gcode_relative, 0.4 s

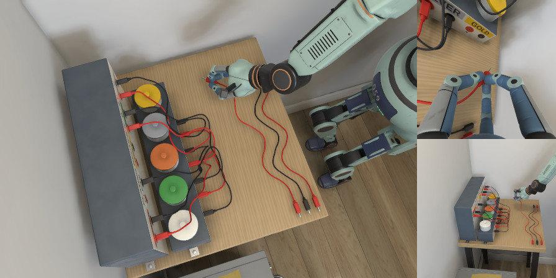R 562 -100 108, 62 -46 -64, -26 -89 39, 4, tips 0 -13 146, 3 2 141, -11 7 146. Camera 668 385 1026, -6 -33 -94, -97 22 -2

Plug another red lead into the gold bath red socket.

G91 G1 X30.0 Y12.1 Z-17.0 A-0.1 B0.0 C21.8 S0.0
M100 (thumb) 0.0 1.1 -0.6
M100 (index) -1.1 -1.1 -0.7
M100 (middle) 1.7 -0.5 -0.6
